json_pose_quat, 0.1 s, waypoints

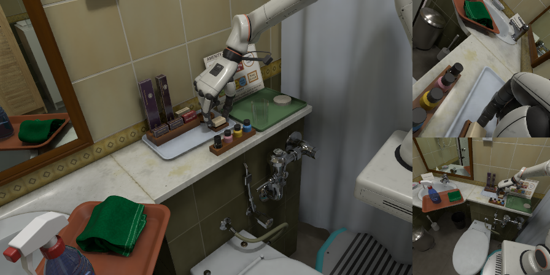R 629 231 39, 13 -3 -99, 15 99 -1, 24, tips 21 35 176, 22 98 178, 9 64 89, -14 61 80, -31 60 72. Base. Camera -34 878 577, 63 -55 -55, -71 -69 -12
{"arm": {"position": [0.629, 0.231, 0.039], "rotation": [0.066, 0.075, 0.995, -0.008], "gripper": 0.024, "thumb": [0.021, 0.035, 0.176], "index": [0.022, 0.098, 0.178], "middle": [0.009, 0.064, 0.089], "ring": [-0.014, 0.061, 0.080], "little": [-0.031, 0.060, 0.072]}, "base": [0.000, 0.000, 0.000]}

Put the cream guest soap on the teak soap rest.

{"arm": {"position": [0.629, 0.231, 0.035], "gripper": 0.009, "thumb": [0.022, 0.046, 0.174], "index": [0.023, 0.087, 0.176], "middle": [0.009, 0.064, 0.090], "ring": [-0.014, 0.062, 0.080], "little": [-0.030, 0.059, 0.073]}}
